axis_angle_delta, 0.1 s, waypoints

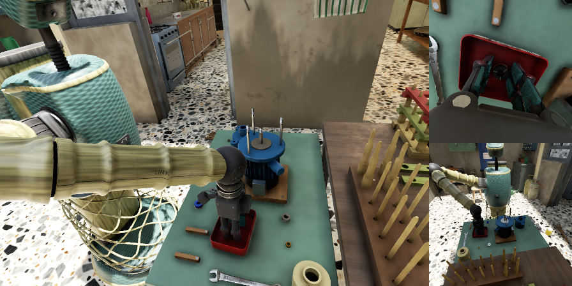R 700 -134 23, -1 0 -100, -8 100 0, 38. Camera 891 -493 597, -42 71 -57, 89 43 -13

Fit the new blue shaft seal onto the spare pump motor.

position: 0.0 0.0 3.0
